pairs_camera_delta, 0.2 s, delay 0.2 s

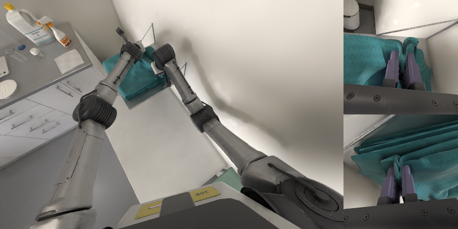R -66 -243 651, -19 2 98, -86 48 -18, 8. L -203 -392 678, -10 -59 80, 90 -39 -17, 10. Base. Head -14 72. Camera 961, 0 -31 -95

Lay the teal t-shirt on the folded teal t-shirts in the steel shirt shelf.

R: position x=+1 y=+1 z=+6 rotation rx=-4.3 ry=-2.6 rz=-2.5 grip=-4 | L: position x=+1 y=+0 z=+2 rotation rx=+0.5 ry=+0.1 rz=+0.4 grip=-5 | base forward=+0 left=+0 turn_left=+0.0 | head pan=+0.0 tilt=+10.9
